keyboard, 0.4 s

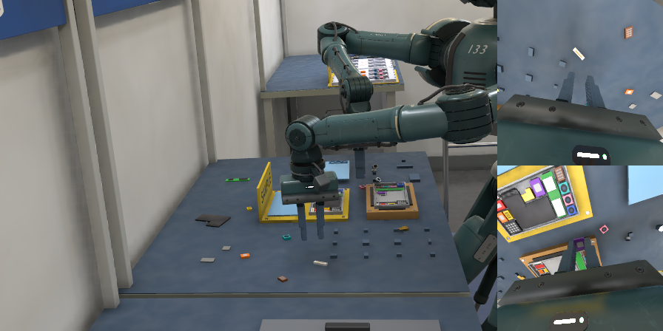R 235 529 1639, 0 100 -1, 22 1 97, 17. L 82 536 1288, 0 100 1, -100 0 0, 22. Base. Camera 592, -2 29 96, 100 9 0

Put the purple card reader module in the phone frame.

R> d31 f3 s38 q3 x5 L> a55 f11 s73 q24
